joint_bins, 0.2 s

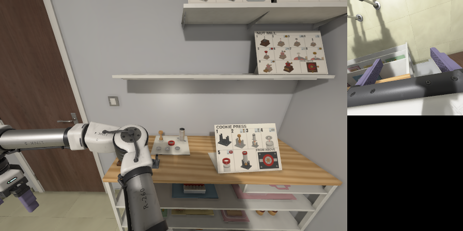R joints -21 113 -85 87 -67 96 -70, 442 497 232, 0 0 -100, 0 100 0, 110. Torso joints 627. Base. Camera 260 7 607, 92 7 -38, 8 -100 0

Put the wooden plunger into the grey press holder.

128 128 128 128 128 128 129 255 128 150 131 128
